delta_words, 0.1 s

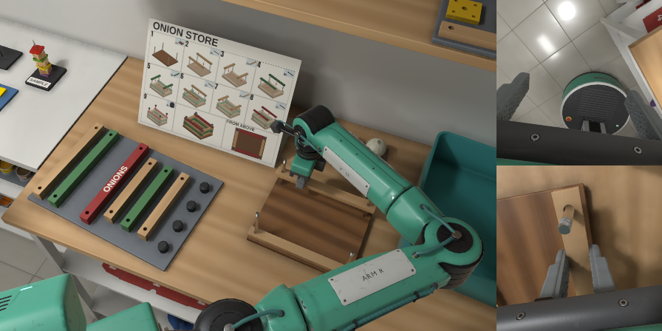R 160 989 667, 0 100 0, 41 0 91, 23. L -701 849 521, 0 100 0, 91 0 40, 110. Base. Camera 1060, 2 81 58, 100 -2 0

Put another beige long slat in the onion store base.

R down 27 tipaway 0 close 23 L right 0 tipaway 0 B500500500
